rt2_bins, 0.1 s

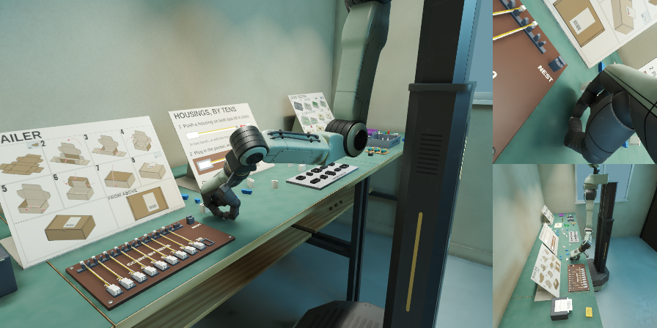R 322 330 787, -1 -31 -95, 100 -3 0, 0, tips 22 46 129, 25 66 131, 8 53 76, -13 52 67. Base. Camera -208 944 1157, 57 -78 -26, -81 -59 -2

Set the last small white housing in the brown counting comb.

0 128 128 128 128 128 128 254 128 128 128 128 128 128 128 128 128 128 128 128 128 128 128
